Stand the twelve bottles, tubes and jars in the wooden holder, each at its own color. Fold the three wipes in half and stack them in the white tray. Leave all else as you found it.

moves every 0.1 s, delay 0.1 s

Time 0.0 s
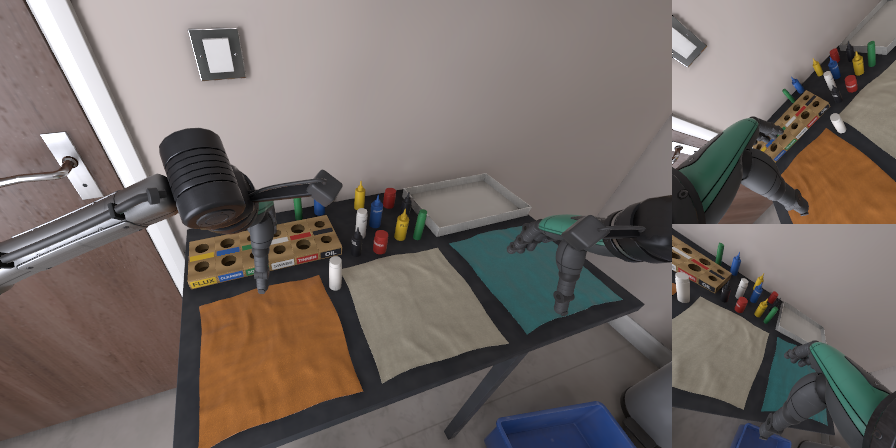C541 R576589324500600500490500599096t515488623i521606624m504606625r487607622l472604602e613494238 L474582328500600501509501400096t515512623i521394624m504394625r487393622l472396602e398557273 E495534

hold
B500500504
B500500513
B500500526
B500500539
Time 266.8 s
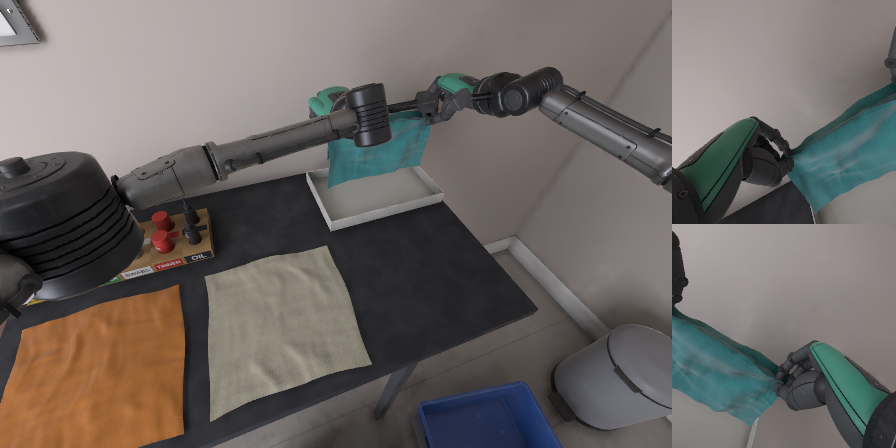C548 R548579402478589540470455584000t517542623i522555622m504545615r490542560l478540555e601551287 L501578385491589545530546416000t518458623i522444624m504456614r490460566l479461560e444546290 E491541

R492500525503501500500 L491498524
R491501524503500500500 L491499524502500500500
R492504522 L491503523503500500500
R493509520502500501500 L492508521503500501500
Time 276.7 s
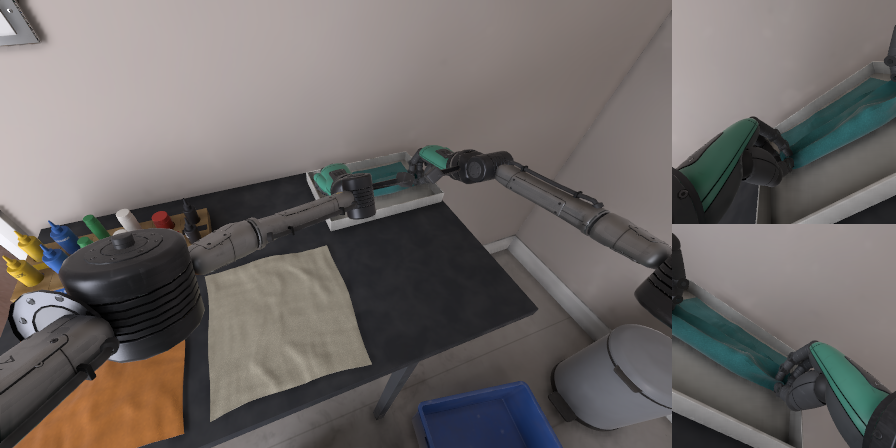C548 R550620399482594530468466588009t515534624i521564625m503553620r490542560l478540555e594565286 L504620382495594535532534412000t518458623i522444623m504456614r490460566l479461560e454562284 E491541

Ri499510501m501510504
Ri499509500m501510503
Ri500509500m500509502
Ri500510500m500509502
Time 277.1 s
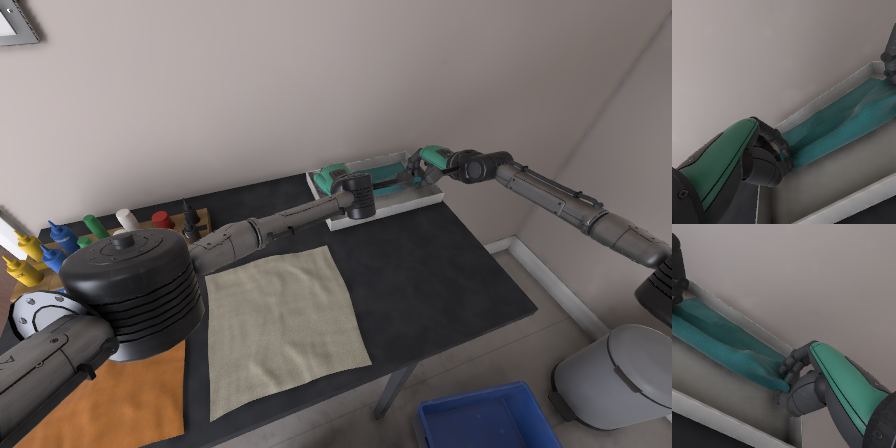C548 R550620399482594530468466588022t514532624i520574625m504564623r490542560l478540555e594565286 L504620382495594535532534412000t518458623i522444623m504456614r490460566l479461560e454562284 E491541

Ri501510500m500509501
Ri501508500m500509501
Rm500509501
Rm500509501
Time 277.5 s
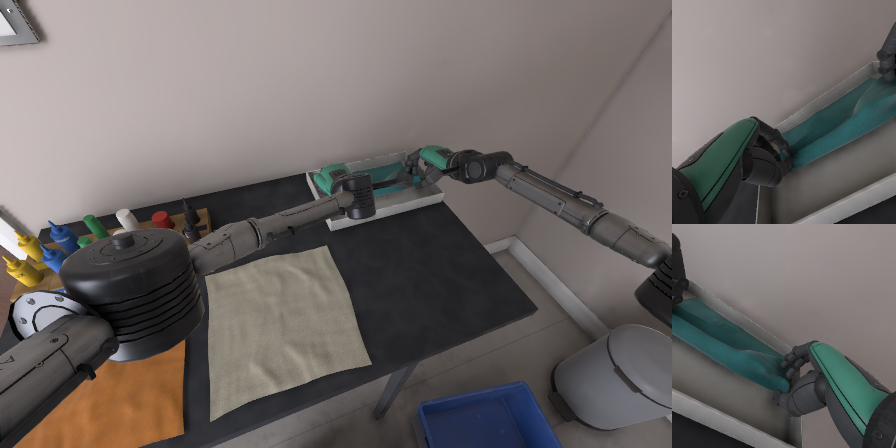C548 R550620399482594530468466588033t514532624i521584625m504575625r490542560l478540555e594565286 L504620382495594535532534412000t518458623i522444623m504456614r490460566l479461560e454562284 E491541

Rm500507500
hold
Lt498508501i499494502m499494505
Lt497511502i499492501m498490507
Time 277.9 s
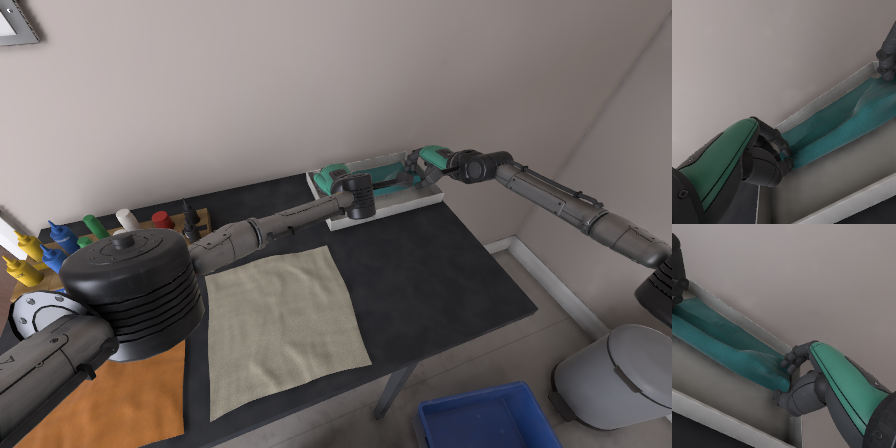C548 R550620399482594530468466588036t514532624i521584625m504582625r490542560l478540555e594565286 L504620382495594535532534412000t517458623i522444624m504455614r490460566l479461560e454562284 E491541

Li499491502m499490507
Li499492501m500490505
Li500491501m501490503
Li500492501m501491503
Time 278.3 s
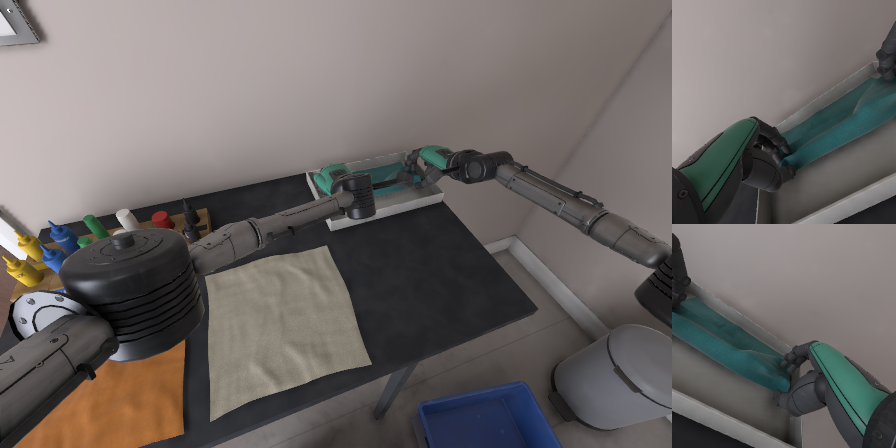C548 R550620399482594530468466588036t514532624i521584625m504582625r490542560l478540555e594565286 L504620382495594535532534412016t515468625i520432626m503442622r490460566l479461560e454562284 E491541

Li500492500m501491502
Li500492500m500491502
Li500492500m500491501
Li500491500m500491501
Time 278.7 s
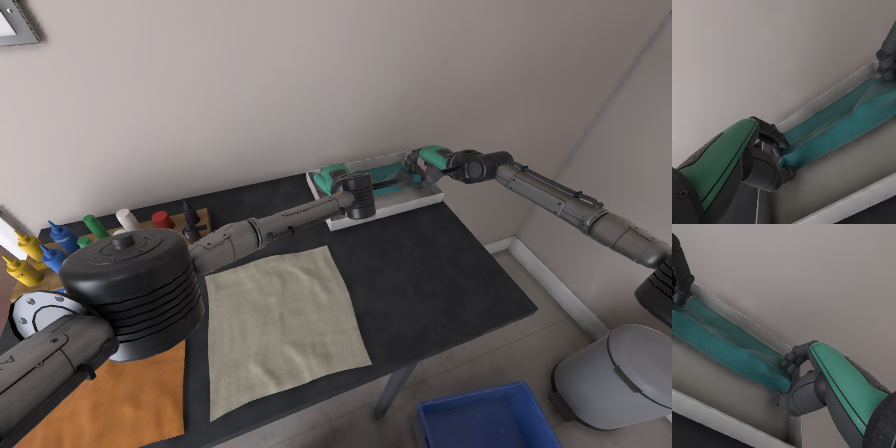C548 R550620399482594530468466588036t514532624i521584625m504582625r490542560l478540555e594565286 L504620382495594535532534412028t515469625i521422626m504430625r490460566l479461560e454562284 E491541

Lm500491500
Lm500491500
hold
hold
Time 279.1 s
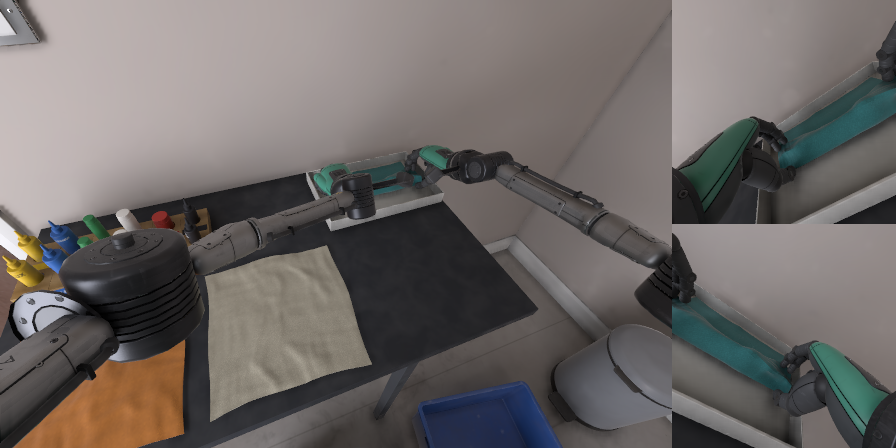C548 R550620399482594530468466588036t514532624i521584625m504582625r490542560l478540555e594565286 L504620382495594535532534412036t515469625i521416626m504419625r490460566l479461560e454562284 E491541

hold
hold
hold
R500496499499500500500 L500496498499500500500
R501491498498500500500 L501491497498500500500
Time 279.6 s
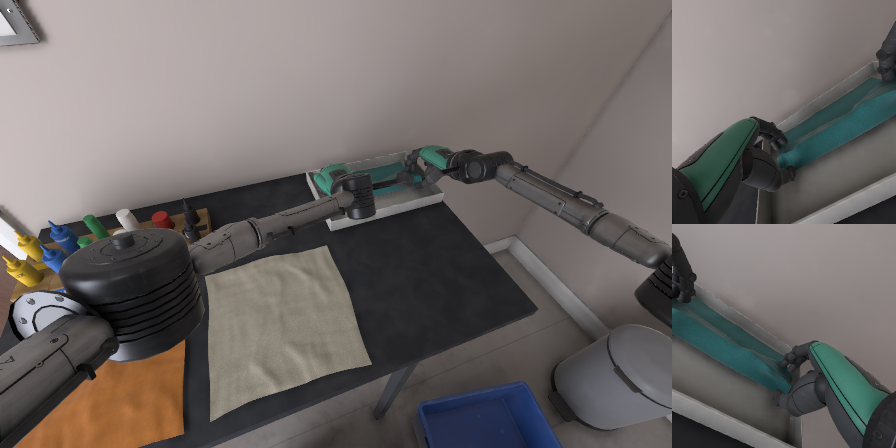C548 R550620399482594529468467589036t514532624i521584625m504582625r490542560l478540555e594565286 L504620382495594534532534411036t515469625i521416626m504419625r490460566l479461560e454562284 E491541

R502485496497500499500 L501485496496500499500e493491505
R502481495495500499500 L502481495494500498500
R502478495494500498500 L502479495493500498500
R501478495493500498500 L502479495493500497500
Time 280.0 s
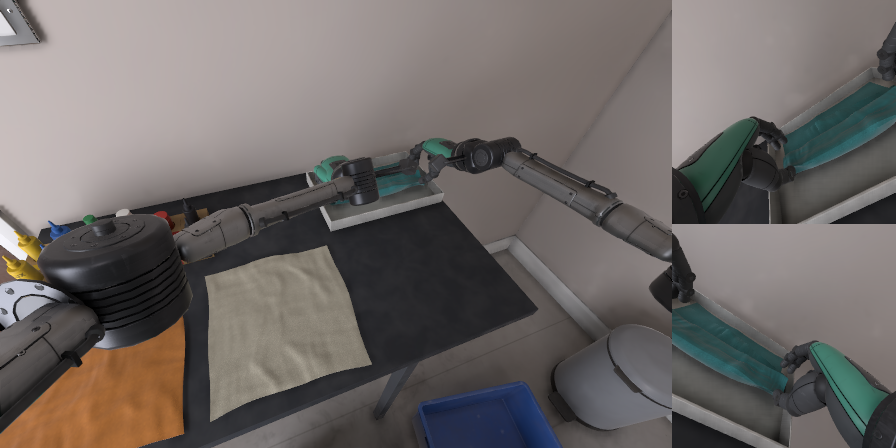C548 R551613397484596523468473591036t514532624i521584625m504582625r490542560l478540555e597561286 L505613380497596527532527409036t515469625i521416626m504419625r490460566l479461560e451559286 E491541

R501479495491500497500 L502478496492500497500
R501479496490500497500 L502478496491500497500e498484505
R501478496491500496500 L502478496490500496500e499479506
R501479496491500497500 L502479497491500496500e499479506
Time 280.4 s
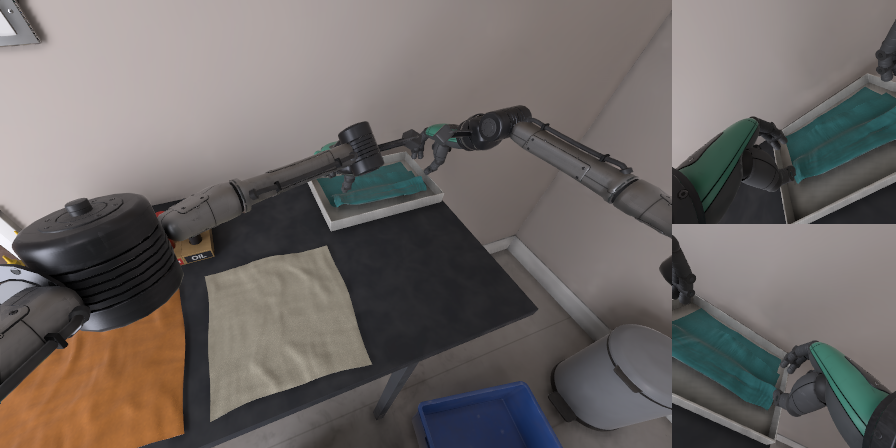C548 R552603394489599509467488593036t514532624i521584625m504582625r490542560l478540555e597556288 L506603378503599513534511406036t515469625i521416626m504418625r490460566l479461560e449553288 E491541

R501483497493500498500 L501483497493500497500e500483505
R501489498495500498500 L501488498495500499500e501488503
R500493499 L500493499e501493501
L500498499499500500500
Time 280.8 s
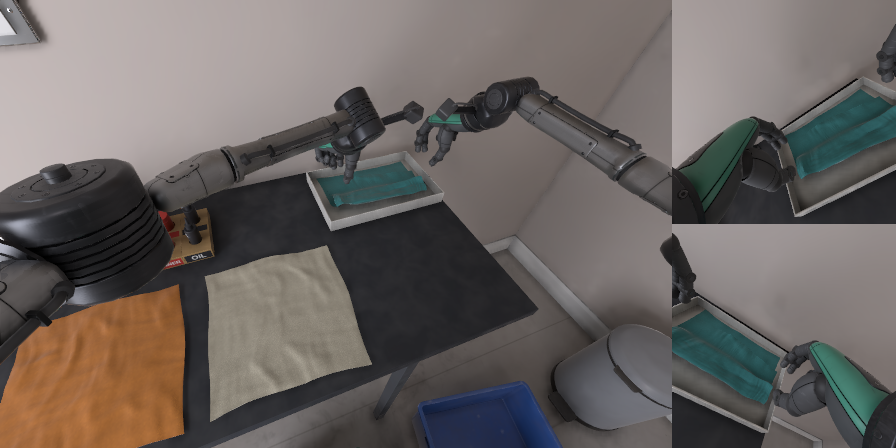C548 R552599393491600503466494594036t514532624i521584625m504582625r490542560l478540555e596553290 L506599377504600507534506406036t515469625i521416626m504418625r490460566l479461560e450547290 E491541

hold
hold
hold
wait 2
R499504501499500500500 L500503502500500499500
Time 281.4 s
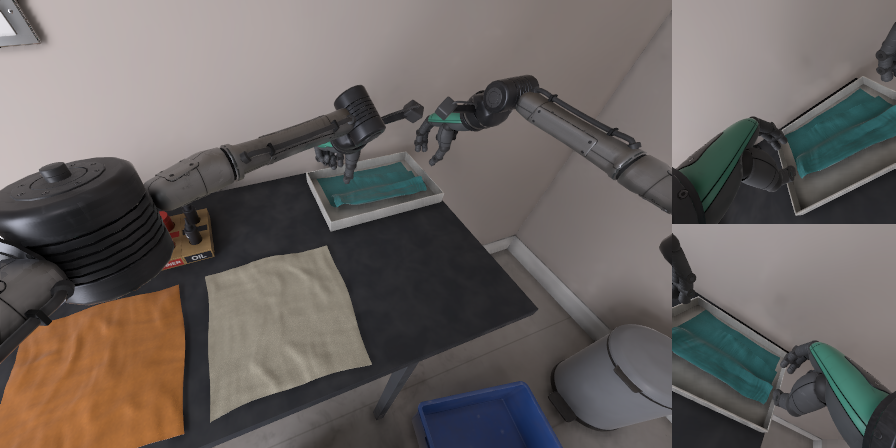C548 R552599393491600503466494594036t514532624i521584625m504582625r490542560l478540555e596553290 L506599377504600507534505406036t515469625i521416626m504418625r490460566l479461560e450547290 E491541

R499508503 L499507505500501498500
R498512506499500499500 L498512507501502497500
R497514507498500499500 L496514509501502497500
R496515507 L496515509501503496500
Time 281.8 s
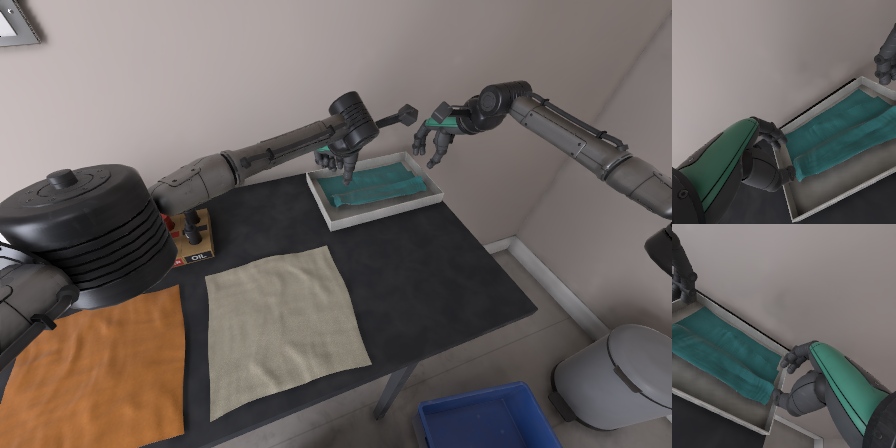C548 R551604395492600501466497594036t514532624i521584625m504582625r490542560l478540555e592555293 L505603379508599507532505405036t515469625i521416626m504418625r490460566l479461560e450549289 E491541

R497515507499500500500 L497515509501503496500
R498516506499500499500 L497515508501502497500
R498516505499500499500 L499516506501502497500
R498516504 L498517505
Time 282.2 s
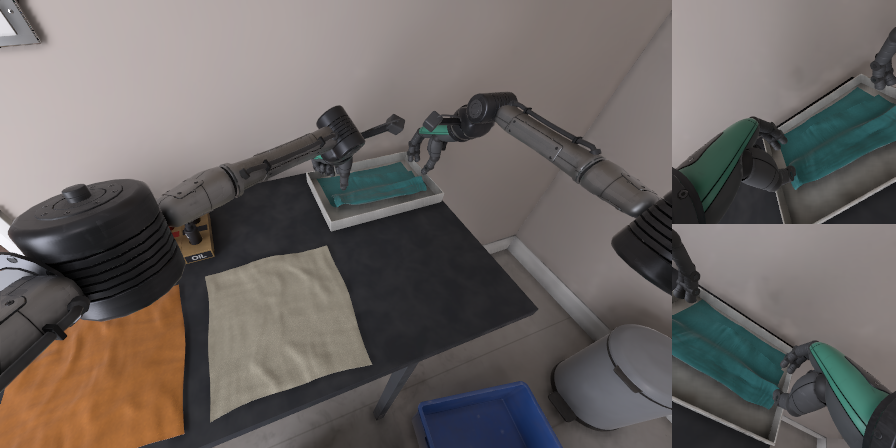C548 R550612398493600499466499594036t514532624i521584625m504582625r490542560l478540555e586556295 L504611383514599508528504404036t515469625i521416626m504418625r490460566l479461560e451552288 E491541

R499517502 L498517503500501499500
R500517501500500500500 L500517501
R500516500 L500517500
R500513500 L500515500
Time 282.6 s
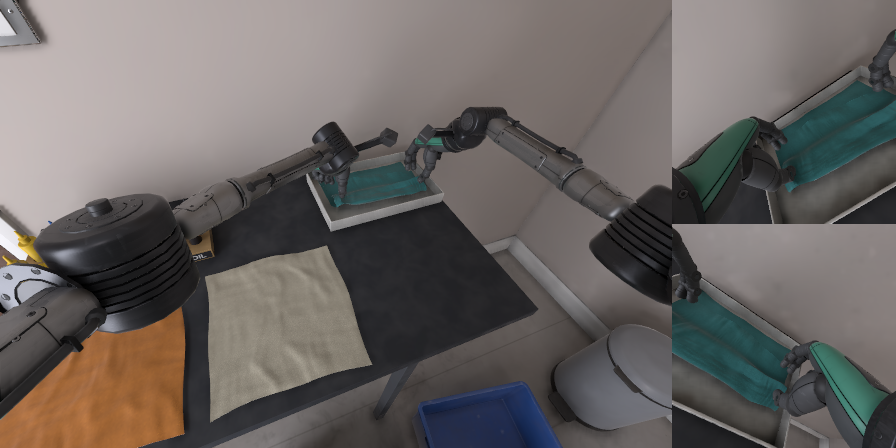C548 R550618399493600498466499594036t514532624i521584625m504582625r490542560l478540555e583559296 L504617384514599507527503404036t515469625i521416626m504418625r490460566l479461560e455555287 E491541

R500511499 L500511500
L500505500
hold
R500499500
